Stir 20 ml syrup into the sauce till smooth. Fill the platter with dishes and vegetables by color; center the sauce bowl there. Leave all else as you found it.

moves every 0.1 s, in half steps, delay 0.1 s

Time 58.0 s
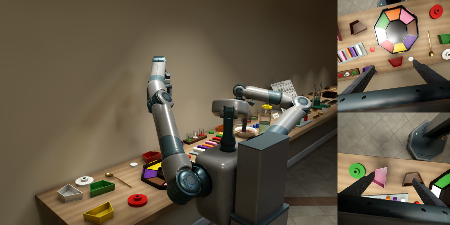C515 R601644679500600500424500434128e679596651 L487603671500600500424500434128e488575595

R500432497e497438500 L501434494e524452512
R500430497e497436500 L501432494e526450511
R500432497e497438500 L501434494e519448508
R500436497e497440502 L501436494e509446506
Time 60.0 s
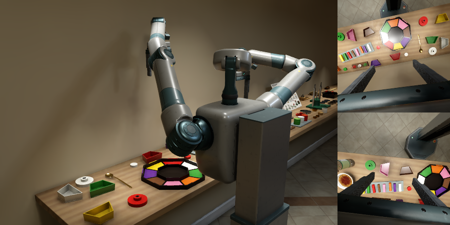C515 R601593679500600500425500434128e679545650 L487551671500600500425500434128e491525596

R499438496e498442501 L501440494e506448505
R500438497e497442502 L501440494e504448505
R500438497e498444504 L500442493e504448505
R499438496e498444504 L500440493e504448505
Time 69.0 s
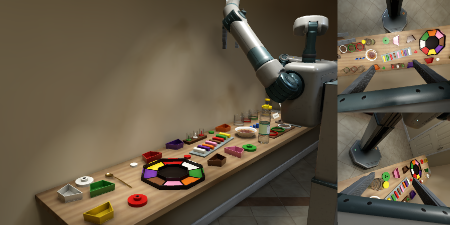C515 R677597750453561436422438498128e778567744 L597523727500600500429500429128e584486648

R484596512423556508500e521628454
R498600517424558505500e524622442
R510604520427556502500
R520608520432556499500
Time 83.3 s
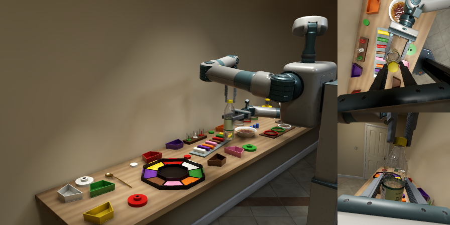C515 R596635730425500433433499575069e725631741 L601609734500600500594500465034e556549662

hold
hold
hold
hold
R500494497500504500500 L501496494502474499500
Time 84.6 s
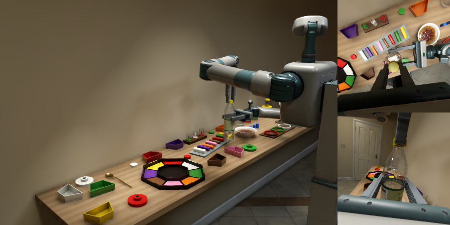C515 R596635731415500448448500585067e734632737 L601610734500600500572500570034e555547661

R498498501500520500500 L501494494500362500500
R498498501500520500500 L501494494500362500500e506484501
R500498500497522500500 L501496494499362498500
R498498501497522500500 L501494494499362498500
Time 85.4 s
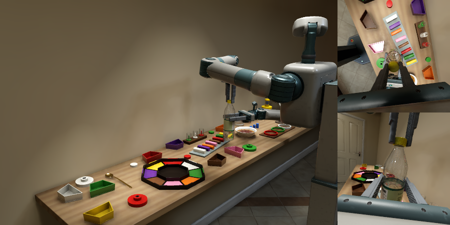C515 R595636732405500470470499595066e743633733 L601610734500600501428500569034e556543661

R501498502499522498500 L501494494499362498500
R500498503499520498500 L501494494499362498500
R500498503497520500500 L501494494500362500500
R498498501497520500500 L501494494499362498500e507482502
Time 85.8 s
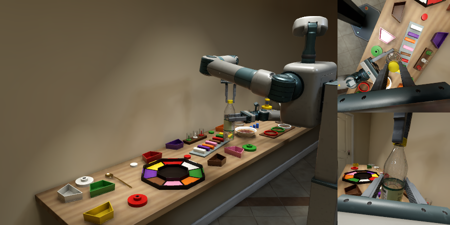C515 R595636733402500482482499598067e746632732 L601610734500600501400500497034e556540661

R498498501497522500500 L501494494499362498500
R501496502497522500500 L502494493499362498500
R501498502497520500500 L502494493500362500500e508480501
R500496503497520500500 L502494493500364500500
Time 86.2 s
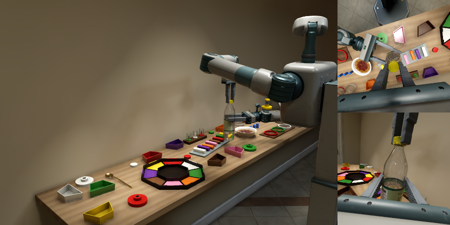C515 R595636734400500494494500600067e748630734 L601610734500600500433500426034e557537661

R500496503497520500500 L501494494500364500500
R500498503497522500500 L501494494502362499500e508478501
R501498502497520500500 L501496494500364497500
R501498502497518500500 L501494494502380499500
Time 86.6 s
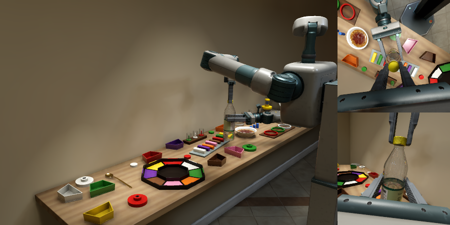C515 R595636735400500507507500600067e747627737 L601610734500600500506500400034e558533660

R500498500497514500500 L501494494500402500500e510478500
L501492494500436500500
L501490494
L501484494
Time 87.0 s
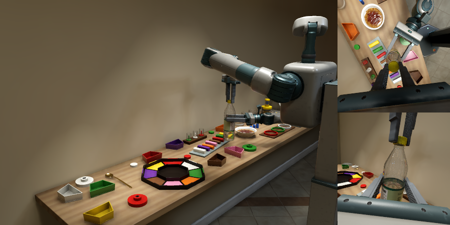C515 R596637735401500514514500599066e746627737 L601609734500600500556500417034e559530660

R500494497500502500500 L501478494
L501464494
L501452494
R499492496 L499450496
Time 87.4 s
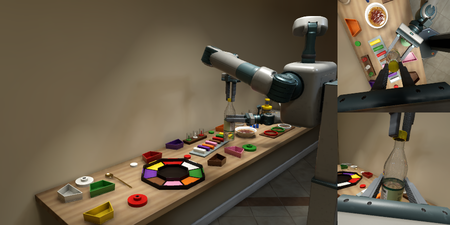C515 R596637735401500515515501599066e746627737 L601605734500600500558500419034e559527659

L499456496
L499472496
hold
hold
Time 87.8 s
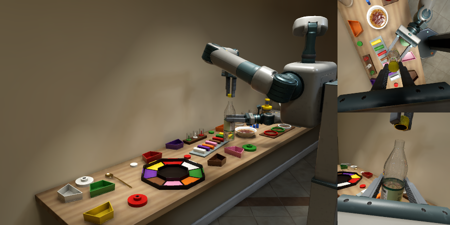C515 R596636735401500515515501599066e746627737 L601599734500600500558500418034e560525659

hold
L502496496
hold
hold
hold
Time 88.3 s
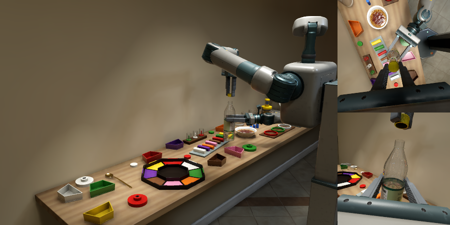C515 R595636735401500515515501599066e746627737 L601599734500600500558500418034e560525659

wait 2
R512494506494502502500
R525492516484508505500
R544490529472514506500
R556490538464518509500
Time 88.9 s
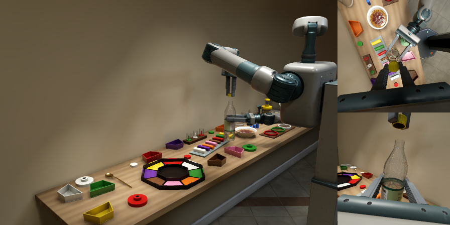C515 R598636737401500517517506598066e749627735 L601599734500600500558500418034e560525659

R558492541459514508500
R554496539454510512500
R549498536451508512500
R550504533450506513500
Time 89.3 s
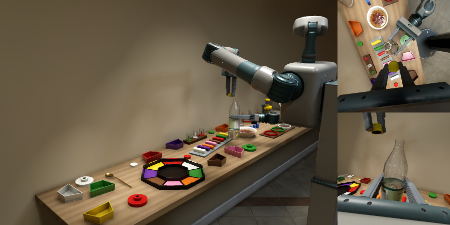C515 R607636744403501524523531592066e758627729 L601599734500600500558500418034e560525659

R548508531450506513500
R547514530448504514500
R544520529448504514500
R544528529447504512500
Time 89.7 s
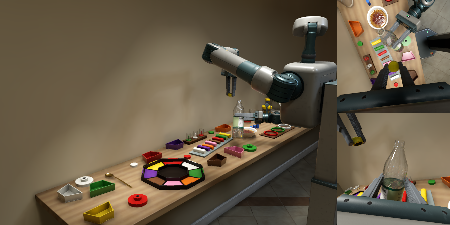C515 R615638750403501526522558578066e765630720 L601599734500600500558500418034e560525659

R544532529447506512500
R543536528447506512500
R543540528447506512500
R542544526447504512500
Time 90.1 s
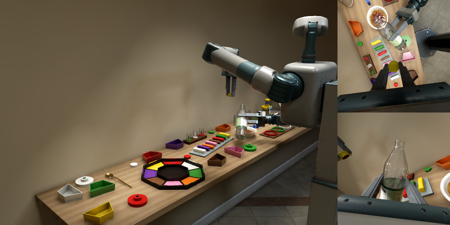C515 R622644755404503527519578560067e768633713 L601599734500600500558500418034e560525659

R541548524448504514500
R538550524448504514500
R532542519456504511500
R524532515466502508500
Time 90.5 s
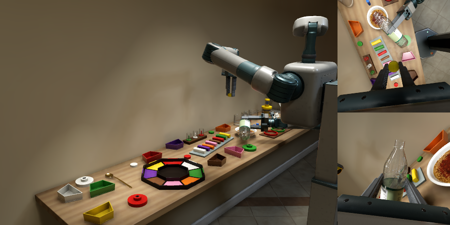C515 R630653760404504528513594530067e770637703 L601599734500600500558500418034e560525659

R513516508479502506500
hold
R500498497492500503500
hold
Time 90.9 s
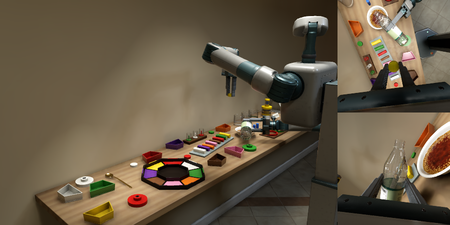C515 R632657762404505528511597520067e770638701 L601599734500600500558500418034e560525659

hold
hold
hold
hold
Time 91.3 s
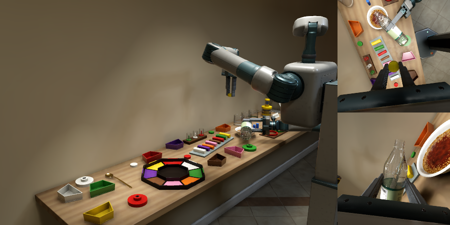C515 R632657762404505528511598518067e770638702 L601599734500600500558500418034e560525659

hold
hold
hold
R502498499486500505500
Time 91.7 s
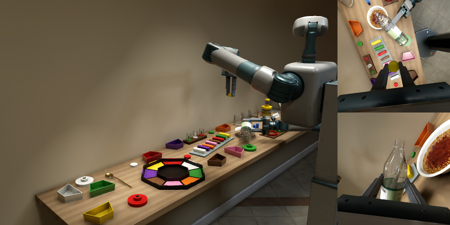C515 R632657762404505528511598519067e770638702 L601599734500600500558500418034e560525659

R501500502478500507500
R501500502469500508500
R500498497469500508500
R500496497475500506500
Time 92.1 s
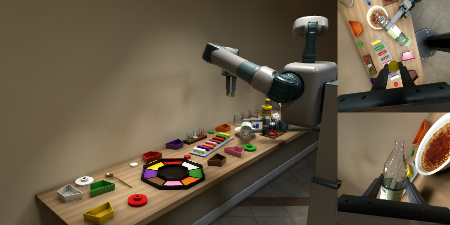C515 R632658762404505527507599507067e770637703 L601599734500600500558500418034e560525659

hold
R500494497
R499494496498500501500
hold
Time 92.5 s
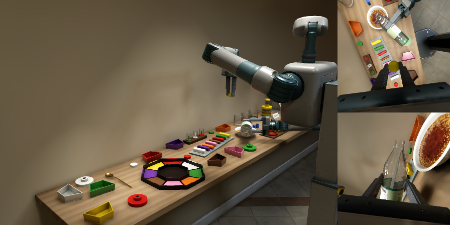C515 R632658762404506527506600499067e770637704 L601599734500600500558500418034e560525659

hold
hold
hold
hold
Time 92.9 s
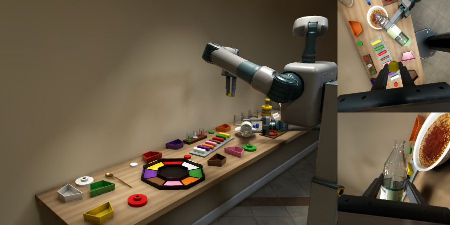C515 R632658762404506527506600499067e770637704 L601599734500600500558500418034e560525659

hold
hold
hold
hold
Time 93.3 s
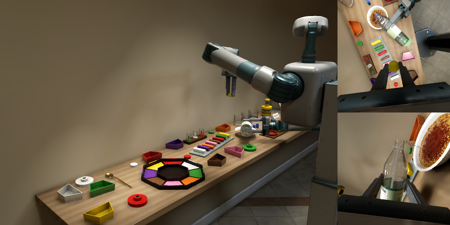C515 R632658762404506527506600499067e770637704 L601599734500600500558500418034e560525659

hold
hold
hold
hold
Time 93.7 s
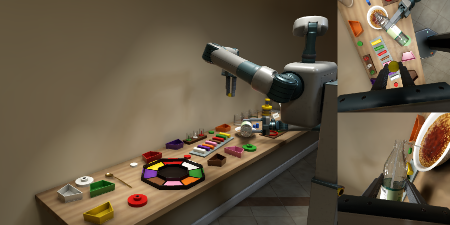C515 R632658762404506527506600499067e770637704 L601599734500600500558500418034e560525659

hold
hold
R500492497
hold
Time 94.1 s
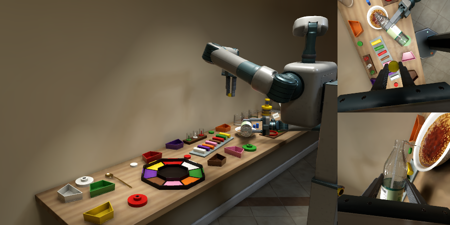C515 R632658762404506527506600499067e770637704 L601599734500600500558500418034e560525659

hold
R500494497503500500500
R500492497507500500500
R502488499522500496500
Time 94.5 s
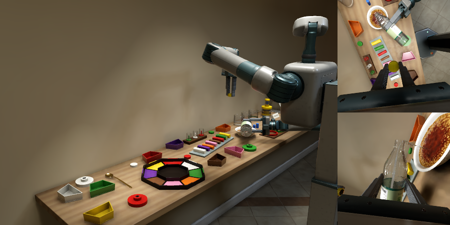C515 R632658762404506527506600501067e770637704 L601599734500600500558500418034e560525659

R503480500538500491500
R503460500549500488500
R502444499553500488500
R500438497547500490500
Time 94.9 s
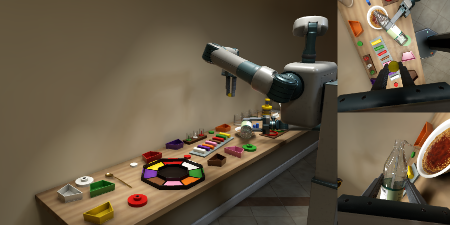C515 R632655763404505528512597523067e771636704 L601599734500600500558500418034e560525659

R499444496540500493500
R500462497525498496500
R500478497
hold
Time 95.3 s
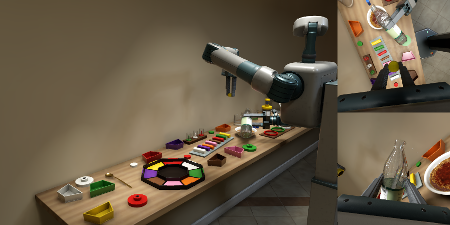C515 R632647763404504529517588544067e772633706 L601599734500600500558500418034e560525659

hold
hold
hold
hold
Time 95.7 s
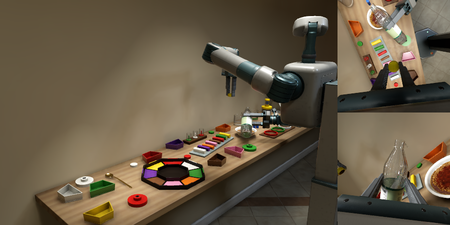C515 R632647763404503529517588545067e772633706 L601599734500600500558500418034e560525659

hold
hold
hold
hold
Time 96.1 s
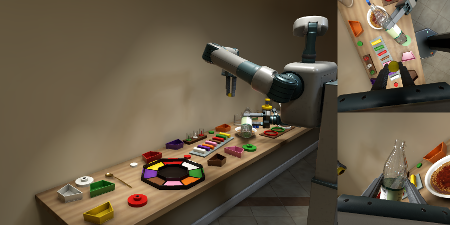C515 R632647763404503529517588545067e772633706 L601599734500600500558500418034e560525659

hold
hold
hold
hold
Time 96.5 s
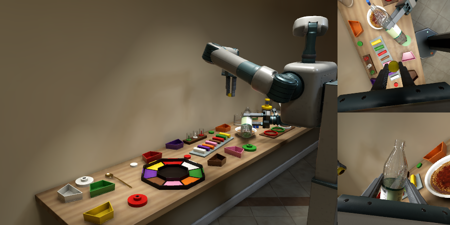C515 R632647763404503529517588545067e772633706 L601599734500600500558500418034e560525659

R488492487500500500500
R473488478506500498500
R458482467510500497500
R449478458515498496500
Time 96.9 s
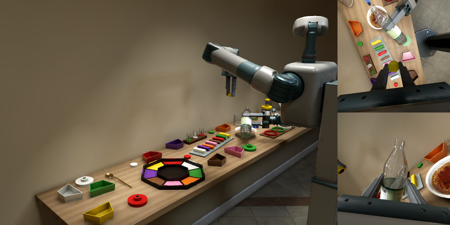C515 R630646761404504529518586547067e771633708 L601599734500600500558500418034e560525659

R448472457526496495500
R452468459538494491500
R456462461546494491500
R457460462549496488500
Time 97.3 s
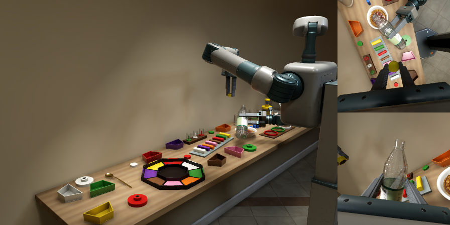C515 R621642755404503528521575562066e767632716 L601599734500600500558500418034e560525659

R456462461550496490500
R453466460550496490500 L501498494
R452474459550494490500 L501502494501500504500
R452480459550494487500 L504508495502500509500
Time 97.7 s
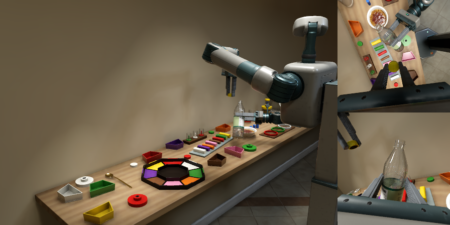C515 R613637749404501527524551582066e761628726 L601599734500600500558500418034e560525659

R450486457549494488500 L504510495502500513500
R449488456547492490500 L506512495502500513500
R444494452546488491500 L504512495502500513500
R442496449542484493500 L505512494502500513500
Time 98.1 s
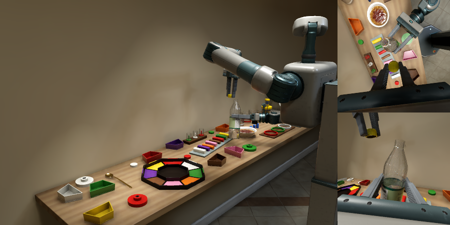C515 R605636743403500524524523594066e753627733 L602601734493600501558505418034e562523660

R448498454535484494500 L504512495502500513500
R460498463525486496500 L504510495502500513500
R478498477515490496500 L504506495
hold
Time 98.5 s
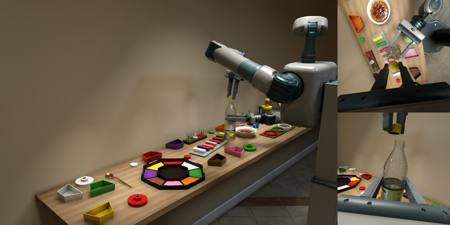C515 R597636736401500517517505598066e747627736 L602603733487599502557509419034e565522661

hold
R499494496503500500500
hold
hold
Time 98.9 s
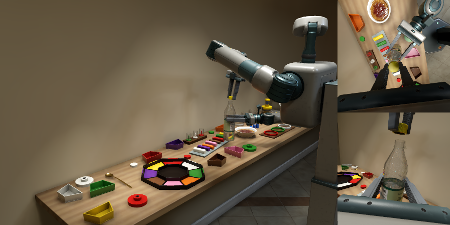C515 R595637735401500514514501599066e746627738 L602604733485599503557511419034e565522662

hold
hold
hold
L500510500498500501504
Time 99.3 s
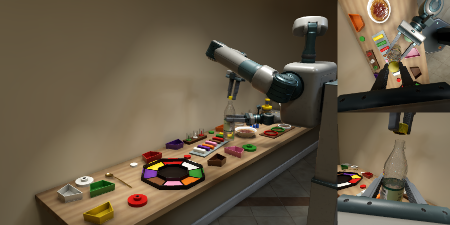C515 R595636735401500515515501599066e746627738 L602604733485599503557511419034e565522662

R500494497503500500500 L500520503
L500522503
R500494497 L498514501
L496506498
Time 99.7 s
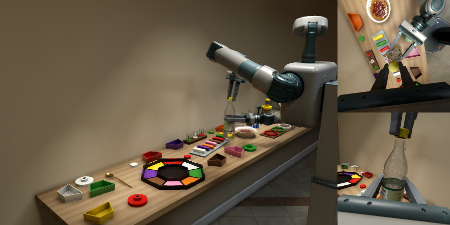C515 R595636735401500515515500599066e746627738 L602607734484599502557510418034e566524663

L495500496
L492498496
L493498498
L495502496500500497500
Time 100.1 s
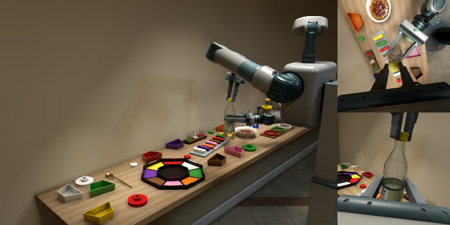C515 R595636735401500515515500599066e746627738 L601607735484599502557510418034e566525663

L498504497500500493500
L500506497498500484500
L502508496498500477500
L504508495499500478500
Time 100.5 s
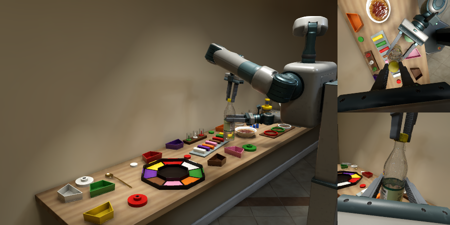C515 R595636735401500515515500599066e745626738 L601608735490599501557506418034e562528662

L504508495500500483500e482524496
Le494510499
L505502496499500496500
L503498498
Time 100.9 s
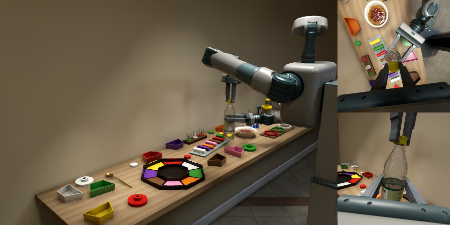C515 R595636735401500515515500599066e746627737 L601610735499600500558500418034e560530661

hold
hold
hold
R498496494502496499500 L501498494502526499500
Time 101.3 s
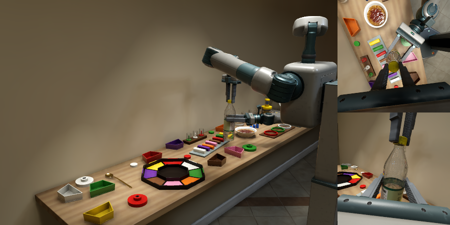C515 R595636735401500515515501599066e746627737 L601610735499600499558500418034e560530661

R500496493502492499500 L502498496502556499500
R500494493502486499500 L502498496500590500500
R500494493500482500500 L500498497500614500500e496524505
R500494493502480499500 L500498497502628499500
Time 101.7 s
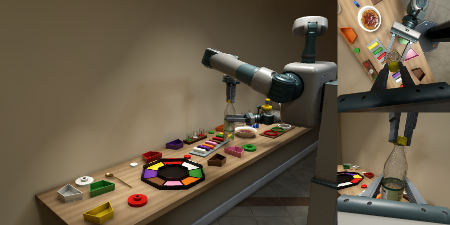C515 R595636735400500510510501600066e747627737 L601610734499600499528499404034e559533661

R500496493502478499500 L500498497502634499500
R500494490502478499500 L500498497502636499500e495524504
R500496490500480500500 L500498497502636499500
R500496490500480500500 L503498498499636498500
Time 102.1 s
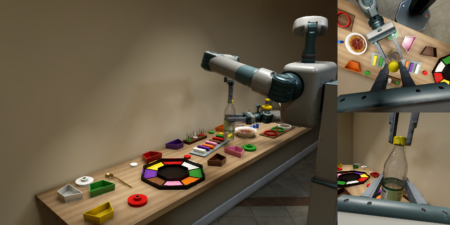C515 R595636734400500497497500600066e748629734 L601610734499600499453499412034e558536661

R501496492500480500500e488532474 L503498498500636497500
R500496493500480500500 L503498498500636497500
R500496493502480499500 L500498497500636497500e497520502
R498494491500480500500 L500496497500636497500
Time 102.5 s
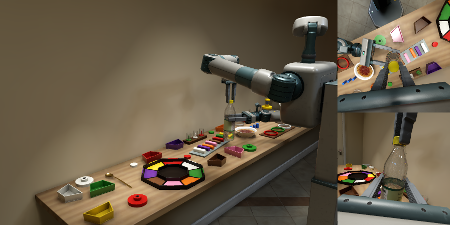C515 R596636734401500485485500599066e746634730 L601610735499600499404499470034e557540662

R501494492500480500500 L502496496502638499500
R501494492500478500500 L502498496500636500500e501520504
R501494492503478500500 L502498496500636500500
R501494492500478500500 L500496497500636500500e502512503
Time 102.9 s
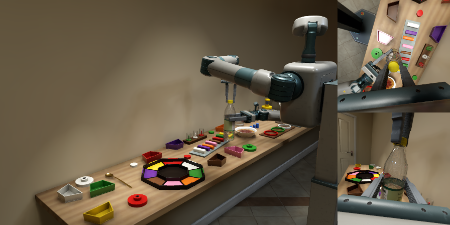C515 R596636733404500473473501596066e743635730 L601610735499600500412500547034e557543662

R501494492502480499500 L500496497500636500500
R501494492502480499500 L499496496500636500500
R501494492503480500500 L499498496500634500500e501516504
R501496492502480499500 L499498496500634500500
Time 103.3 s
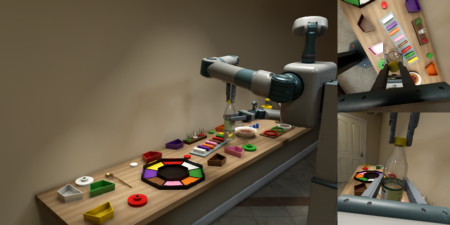C515 R596636732408500461461501592066e739635733 L601610735500600500471500596034e557545662

R501496492502480499500 L500498497500634500500e502510503
R503496490502478499500 L500498497500636500500
R504494492503478500500 L500498497500636500500
R504494492503478500500 L500496497500636500500e504510505
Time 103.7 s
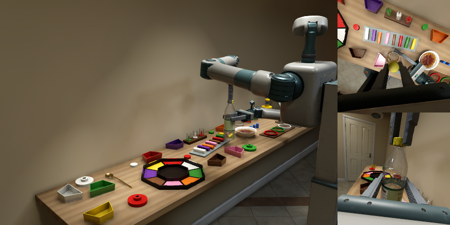C515 R596636731412500452452501588066e735634734 L601610735500600500538500592034e557546662

R502494493503480500500 L499496496500636500500
R501494492502480499500 L499496496500636500500
R503496490502480499500 L499498496501632502500e505504504
R504494492502482499500 L499498496501618502500
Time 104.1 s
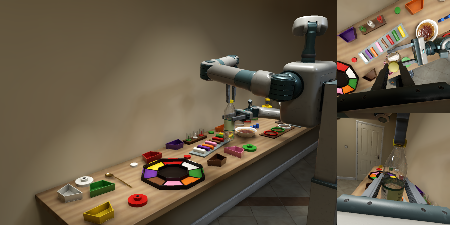C515 R597635731419500441441501581066e730633737 L601610735500600499593500538034e556548662

R502494493502484499500 L500498497501596502500
L500496497501564502500
R502494493
L502498496501518502504
